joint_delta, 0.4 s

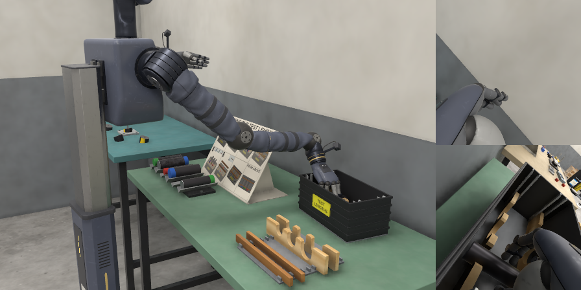R joints 43 9 1 40 -31 -88 101, 598 -430 50, 2 -1 -100, -26 -97 0, 38, tips 15 20 124, 24 73 126, 6 73 126, -10 41 64, -21 39 59. L joints 20 35 13 132 38 -71 92, 548 286 510, 68 -69 -24, -72 -70 -1, 96, tips 15 12 123, 21 -106 124, 4 -106 125, -13 -107 122, -28 -104 102. Torso joints 879. Base. Camera -541 -1343 637, 56 79 -26, 81 -58 -1

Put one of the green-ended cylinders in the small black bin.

R499500500507500494496499t500500500i499500500m500501500r500499502l500500500 B500500500
